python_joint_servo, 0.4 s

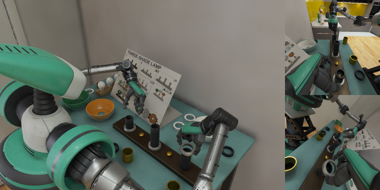R joints 43 71 -15 102 114 -99 -62, 415 -327 144, -1 1 -100, 0 100 1, 36, tips 15 12 124, 15 82 125, 7 44 67, -10 42 60, -22 40 54. L joints 84 36 -72 85 124 -78 -17, 445 19 122, -59 -16 -79, -26 97 0, 45, tips 15 -6 124, 15 -87 126, 6 -44 74, -10 -40 66, -21 -39 60. Torso joints 226. Base. Camera -140 -652 823, 57 59 -57, 71 -70 -1
right.servo_j([0.749, 1.244, -0.261, 1.775, 1.993, -1.724, -1.087])
right.gripper.move(0.036)
right.move_thumb(0.015, 0.012, 0.124)
right.move_index(0.015, 0.082, 0.125)
right.move_middle(0.007, 0.044, 0.067)
right.move_ring(-0.010, 0.042, 0.060)
right.move_little(-0.022, 0.040, 0.054)
left.servo_j([1.460, 0.627, -1.252, 1.488, 2.166, -1.369, -0.295])
left.gripper.move(0.045)
left.move_thumb(0.015, -0.006, 0.124)
left.move_index(0.015, -0.087, 0.126)
left.move_middle(0.006, -0.044, 0.074)
left.move_ring(-0.010, -0.040, 0.066)
left.move_little(-0.021, -0.039, 0.060)
torso.move(0.226)
base.move(0.000, 0.000, 0.000)

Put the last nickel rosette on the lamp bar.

right.servo_j([0.738, 1.215, -0.297, 1.752, 1.965, -1.731, -1.097])
right.gripper.move(0.021)
right.move_thumb(0.015, 0.017, 0.124)
right.move_index(0.016, 0.077, 0.125)
right.move_ring(-0.011, 0.042, 0.060)
right.move_little(-0.021, 0.040, 0.054)
left.move_thumb(0.016, -0.006, 0.124)
left.move_index(0.015, -0.088, 0.126)
left.move_little(-0.021, -0.040, 0.059)
